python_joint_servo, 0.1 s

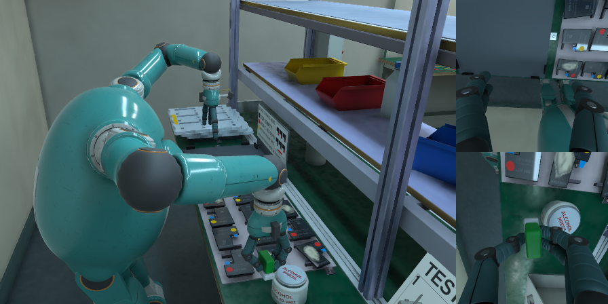R joints 81 109 -80 130 97 -71 31, 319 -394 118, 2 -1 -100, 99 14 2, 15, tips 0 -16 143, 12 17 145, -12 17 145. L joints 94 87 -63 133 -70 91 -21, 322 241 217, 0 0 -100, 0 -100 0, 126, tips 0 75 145, 12 -74 147, -12 -74 147. Torso joints 474. Base. Camera 60 -1057 709, 22 89 -40, 97 -24 1
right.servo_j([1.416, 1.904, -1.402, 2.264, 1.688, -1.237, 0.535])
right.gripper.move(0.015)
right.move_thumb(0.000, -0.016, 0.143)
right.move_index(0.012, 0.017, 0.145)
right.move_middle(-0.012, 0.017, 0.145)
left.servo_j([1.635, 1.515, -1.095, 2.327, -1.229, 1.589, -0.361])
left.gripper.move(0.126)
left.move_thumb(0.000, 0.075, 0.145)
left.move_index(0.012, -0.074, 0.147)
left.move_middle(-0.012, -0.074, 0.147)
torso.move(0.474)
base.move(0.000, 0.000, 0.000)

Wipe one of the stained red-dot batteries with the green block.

right.servo_j([1.550, 1.782, -1.520, 2.140, 1.691, -1.262, 0.668])
right.gripper.move(0.000)
right.move_thumb(0.000, 0.002, 0.136)
right.move_index(0.012, 0.003, 0.140)
right.move_middle(-0.012, 0.002, 0.140)
left.servo_j([1.630, 1.514, -1.098, 2.327, -1.232, 1.586, -0.363])
torso.move(0.476)
